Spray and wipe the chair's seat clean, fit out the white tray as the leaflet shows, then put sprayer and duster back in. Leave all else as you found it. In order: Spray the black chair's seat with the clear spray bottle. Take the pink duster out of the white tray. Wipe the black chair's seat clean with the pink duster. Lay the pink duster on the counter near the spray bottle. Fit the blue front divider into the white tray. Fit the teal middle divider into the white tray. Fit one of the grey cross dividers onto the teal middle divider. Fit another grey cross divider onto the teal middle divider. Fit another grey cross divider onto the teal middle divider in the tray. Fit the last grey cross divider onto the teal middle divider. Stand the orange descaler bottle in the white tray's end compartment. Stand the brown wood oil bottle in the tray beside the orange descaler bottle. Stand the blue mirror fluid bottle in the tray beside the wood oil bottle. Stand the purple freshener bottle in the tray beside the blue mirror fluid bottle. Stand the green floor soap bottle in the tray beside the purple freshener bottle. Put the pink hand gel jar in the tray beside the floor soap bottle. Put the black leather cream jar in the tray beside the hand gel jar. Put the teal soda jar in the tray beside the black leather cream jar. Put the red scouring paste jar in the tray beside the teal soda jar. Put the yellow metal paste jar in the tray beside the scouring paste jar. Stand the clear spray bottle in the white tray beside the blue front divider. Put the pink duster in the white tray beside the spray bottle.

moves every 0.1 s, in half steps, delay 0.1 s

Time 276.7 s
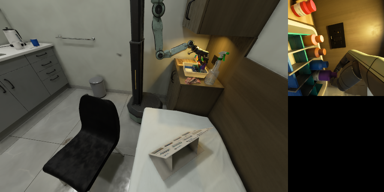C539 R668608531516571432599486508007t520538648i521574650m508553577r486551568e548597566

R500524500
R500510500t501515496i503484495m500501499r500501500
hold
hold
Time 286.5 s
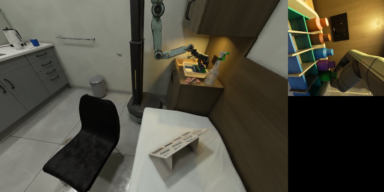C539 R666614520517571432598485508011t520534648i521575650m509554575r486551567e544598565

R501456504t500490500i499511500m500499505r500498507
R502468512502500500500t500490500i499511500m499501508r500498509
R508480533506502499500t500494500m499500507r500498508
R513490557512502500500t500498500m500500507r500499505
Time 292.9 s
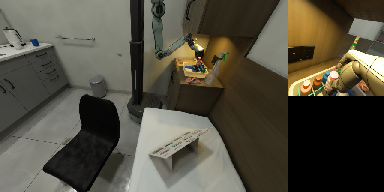C539 R657599545536593498541482411014t519532648i521576650m508554576r487552568e548597568

R484508391500512500500
R486512413500510500500
R489514439498508500500
R496524466498504500500
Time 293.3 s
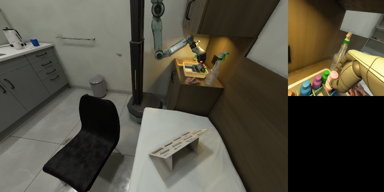C539 R654601523535594496534483407014t519531649i521575650m508554576r487552568e547597564

R500532488
R499522496
hold
hold
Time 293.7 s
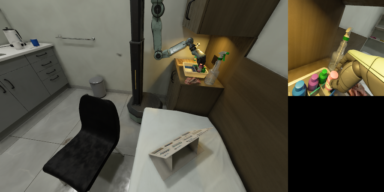C539 R653606520535594495533483407014t520531649i521575650m508554576r487552568e544598564

hold
R500504500505500503500
R500510500509500504500
R500524500507500503500
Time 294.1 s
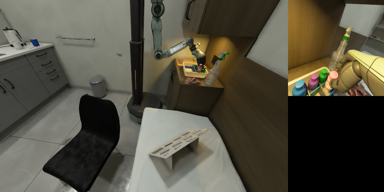C539 R653607520533594497533485407014t520531649i521575650m508554576r487552568e545598564

R500538500
R498542500
R498544500
R500538500
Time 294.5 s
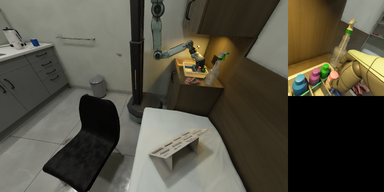C539 R653615520532595499533487407014t520531649i521575650m508554576r487552568e543598564

R500530500
R500518500
hold
hold
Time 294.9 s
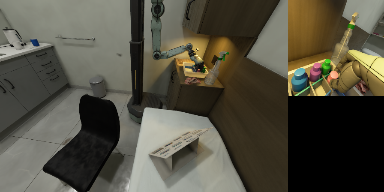C539 R653621520533595499533487407014t520531649i521575650m508554576r487552568e540598565

Rt502512497i502489497
R498500502t501504499i501496499
Rt500499500i500501500
hold
Rt500499500
R500496500i500501500
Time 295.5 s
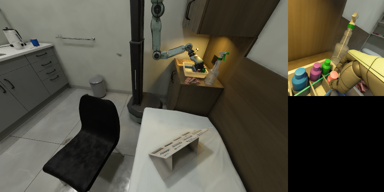C539 R653621521533595499533487407017t520530649i521577650m508554576r487552568e540598565

R500472500t500497500i499503500
R500448500t500494500i499509500m500498503r500498503
R503444506t500492500i499511500m500499505r500497507
R507452513500498500500m500501508r500497508
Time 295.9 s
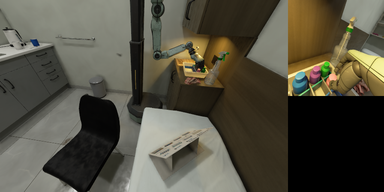C539 R653615521533594499533487407021t519527649i520581650m508554576r487552568e542598564

R514460534500492500500t500498500m500500507r500498508
R523468557500488500500t500501500m500500507
R533472579500484500500m500499506r500500503
R543478598500480500500
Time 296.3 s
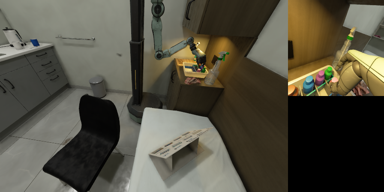C539 R656606528533594500538487408030t519522649i520589650m508553585r487548578e547597564

R545484608500478500500r500500501
R545488610500478498500
R545492610500478498500
R545494610500478498500
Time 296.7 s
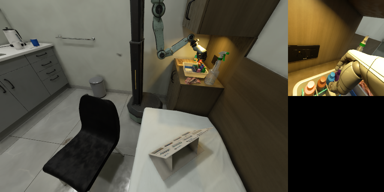C539 R666602551533594504551486415029t519523649i520590650m508553589r487548579e553596568

R545498610500478498500
R547500609500478498500
R547502609502478498500
R545506608502478498500
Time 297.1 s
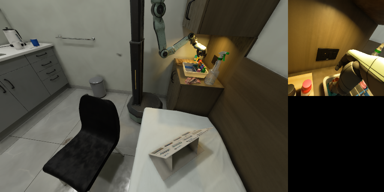C539 R676601576533594508564484425029t519523649i520590650m508553589r487548579e561594573

R541512602500478498500
R538518595500480498500
R530524572502484498500
R521530545502490500500
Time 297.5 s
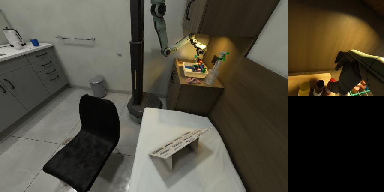C539 R685603599532594513575483436029t519523649i520590650m508553589r487548579e568591580

R510538521
R503542506
R500528500
R500510500
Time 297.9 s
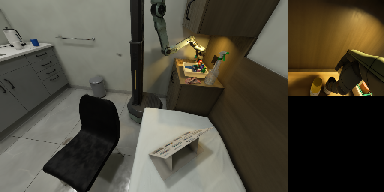C539 R688611605531594514578483440029t519523649i520590650m508553589r487548579e568591581

hold
R500500498
hold
hold
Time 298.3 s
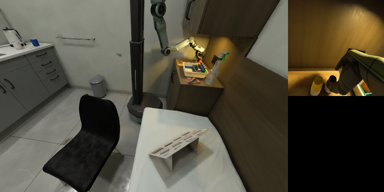C539 R688613605532594515578483440029t519523649i520590650m508553589r487548579e568591581

R498512498500498498500t500504500i500495500
R498524498t500505500i500494500
R498528498t500505500i500493500
R500526498t500504500i501493500
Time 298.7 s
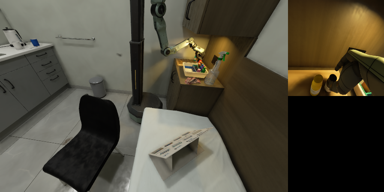C539 R688615605532594515578483440024t520526649i520586650m508553589r487548579e566592580

R500518500t500504500i501493500
R500508500t500504500i501493500
R500502500t500504500i501493500
Rt500501500i500497499
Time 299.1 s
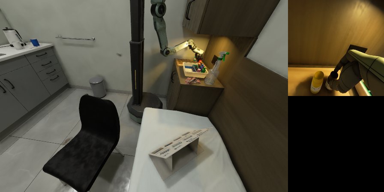C539 R688619605532594515578483440016t520530649i521578651m508553589r487548579e565592580

Rt500506499i501492498m500500499r500500499
Rt501512497i502488496m500500496r500500496
Rt501516495i502485495
Rt501516496m500500496r500500496
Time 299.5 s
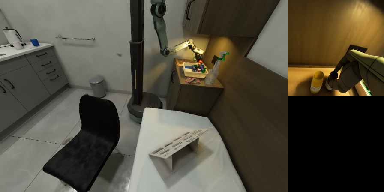C539 R688619605532593515578483440014t520531649i521576650m508553588r487548578e565592580

Rt501517496i502484496m500500496r500500497
Rm500500496r500500497
R500496500m500500496r500501497
R500476500m500500496r500501497
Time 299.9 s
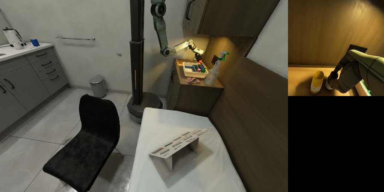C539 R688619605532594515578483440014t520532648i521576650m508553583r487548573e565592580

R500454500
R491450498m500500497r500501497
R481458495502500500500m500501497
R465466486504502501500
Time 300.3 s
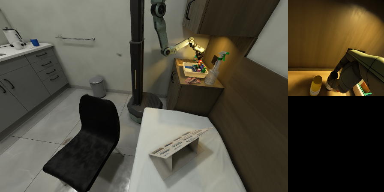C539 R687612605532593515578482440014t519531649i521575651m509553578r487550570e566592580

R452470474504506501500r500502498
R443474456502510502500
R438478438502516502500
R440484420502520502500
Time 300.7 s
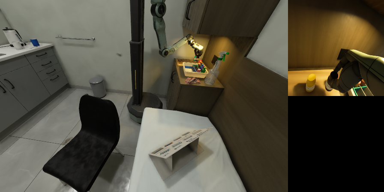C539 R677605599533593516576484436014t519531649i521575651m509554576r487552567e560594577

R446486406500520500500
R455488399498520500500
R464490395496520503500
R470492392496516503500
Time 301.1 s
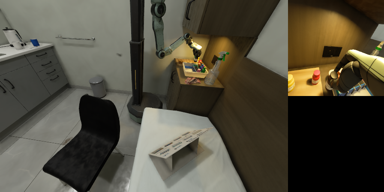C539 R665601580535593512566485426014t519531649i521575651m509554576r487552567e551597572

R473496389496514501500
R477498388496512501500
R481500390496508501500
R484502395496506501500
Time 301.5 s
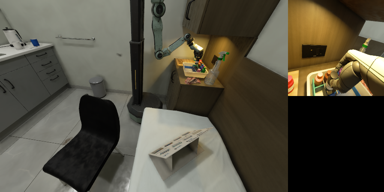C539 R659600555535593507558484420014t519531649i521575651m509554576r487552567e545598567

R486506403
R490508425498502498500
R494510448498500498500
R497520474
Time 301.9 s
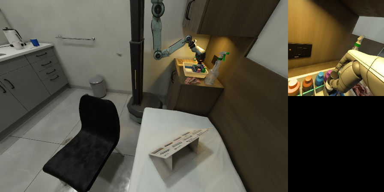C539 R656601535535594505556483419014t519531649i521575651m509554576r487552567e543598565

R499528492
R500520500
hold
hold
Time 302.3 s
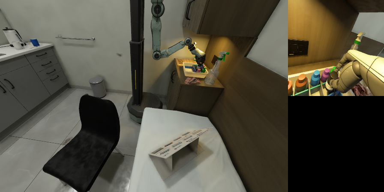C539 R656606531535594504556483419014t519531649i521575651m509554576r487552567e540598565

hold
R500502500502500500500
R500508502504500501500
R500524502
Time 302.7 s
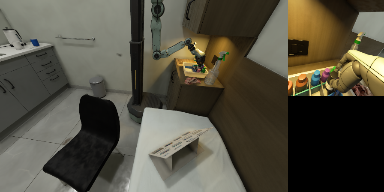C539 R656606531535593505556483419014t519531649i521575651m509554576r487552567e540598565

R500538500
R498544500t503517496
R498544500
R498540500
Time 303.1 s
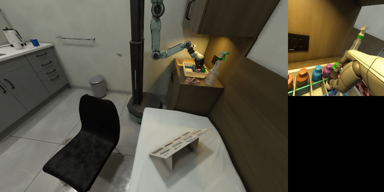C539 R656615531535594506556484419014t520531649i521575651m509554576r487552567e538598565

R500532500
R500516500
hold
R500500500
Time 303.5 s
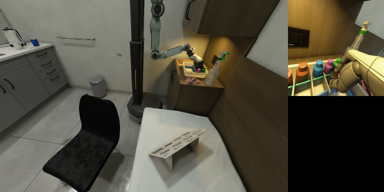C539 R656620531535594506556484419014t520531649i521575651m509554576r487552567e535598566

hold
Rt501513497i502488496
Rt500504499i500496499
R498500502t500499500i500501500
hold
Rt500499500i500501500
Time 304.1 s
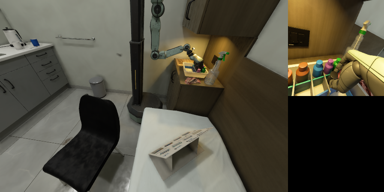C539 R656620532535594506556484419016t520530649i521576651m509554576r487552567e535598566

hold
R500496500t500497500i499503500
R500472500t500494500i499508499m500499503r500498504
R500448500t500492500i499512499m500497505r500497507
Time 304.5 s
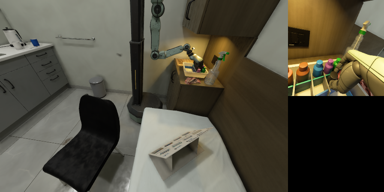C539 R656619532535594506556484419020t520528649i520579651m509554576r487552567e535598566

R501446506m500498509r500497509
R507456515500496500500t500497500i500505500m499499508r500499507
R513464536500492502500t500501500i500501500m499501507r500500505
R519468559500488502500m500501504r500500503
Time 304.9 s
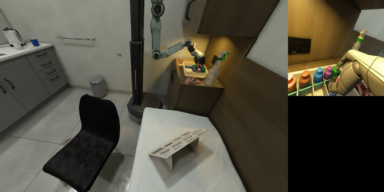C539 R656608534535594507558484420030t520521649i519590650m508551586r487549577e539598565

R530474584500482500500
R536480603500478500500m500501502r500500501
R537484611500476500500r500500501
R537488613500474500500
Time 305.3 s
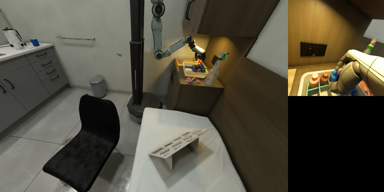C539 R663603554533594511568484429029t520523649i520590650m508553589r487549579e545598566

R539492613500474500500
R539494611502476500500
R537496611502476500500
R537498613502474500500
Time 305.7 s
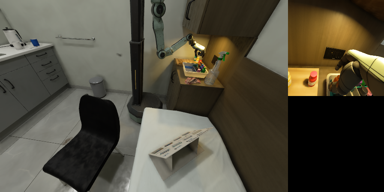C539 R671601579530594516580484442029t520523649i520590650m508553590r487549580e553596570

R539498613500474498500
R539500613500474498500
R537502613502476500500
R537502613502476500500
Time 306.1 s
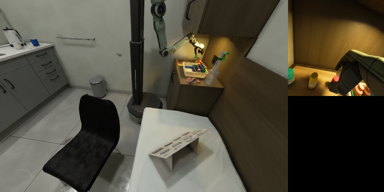C539 R680601605527594521590483459029t520523649i520590650m508553590r487549580e562594576

R539504613502474498500
R539508611502476500500
R538514607502476500500
R534518597502478498500
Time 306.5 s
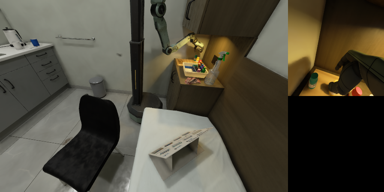C539 R688602630522594526596484476029t520523649i520590650m508553590r487549580e572589584

R526524574502484498500
R517530548502490500500
R508538523502494500500i500499500
R503542506
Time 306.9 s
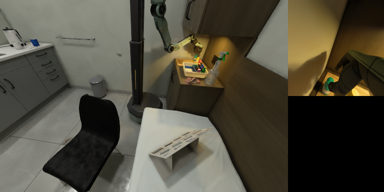C539 R693608645520594528598484487029t520523649i520590650m508553590r487549580e578584590

R502530498
hold
R500500498500500498500
hold
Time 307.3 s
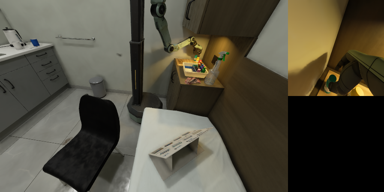C539 R693613645520594529598483487029t520523649i520589650m508553590r487549580e577585590

R500500500t500502500i500499500
R502508500t500505500i500496500
R500520500
R500526500t500505500i500496500
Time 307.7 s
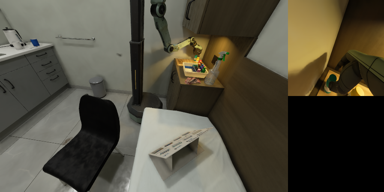C539 R693615645520594528598483487025t520526649i520588650m508553590r487549580e577585590

R500524500t500504500i500496500
R500516500t499504500i500496500
R500510500t499504500i500496500
Rt500504500i501495500
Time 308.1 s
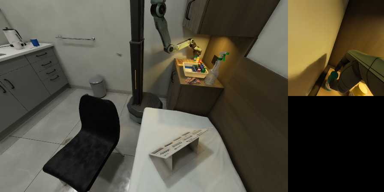C539 R693619645520594528598483487018t519531649i520583650m508553590r487549580e576585589

Rt500505500i500495500
Rt500501500i500495500
Rt500503499i500497499
Rt501509498i501492498m500500497r500500497
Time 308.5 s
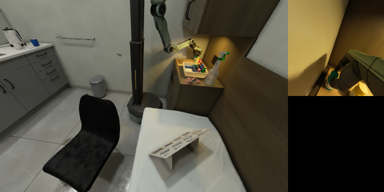C539 R693619645520594528598483487015t519533649i520580650m508553590r487549580e576586589

Rt501515496i502487496m500499496r500500496
Rt501516496i502486496
Rt501516496i502485496m500500496r500500497
R500496500m500500496r500500497
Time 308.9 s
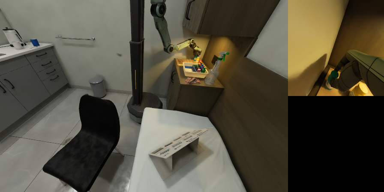C539 R693619645520594528598483487012t519534649i520579650m508552586r487549576e576586589

R500478500m500500496r500500497
R498458498t502516496m500500496r500500497
R490460490500502500500m500500496r500501497
R481470477500508498500
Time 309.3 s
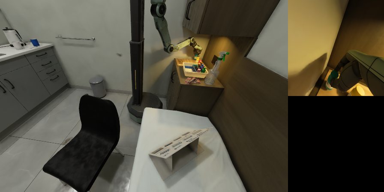C539 R693614645521594528598482487012t519534649i520578650m508553581r487549572e577585590

R465474456498516498500m500500497r500501497
R451474436498522500500
R444474417498526502500m500501498r500501498
R443476403496530503500
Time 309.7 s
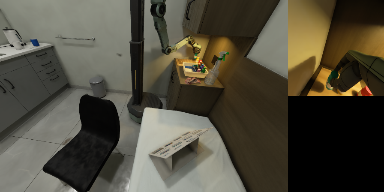C539 R685608633525594525595482474012t519534649i520578650m508553577r487550569e570589586

R448478398496532503500m500501499r500502499
R452482395497532505500
R457486390497530505500
R463490387496530503500
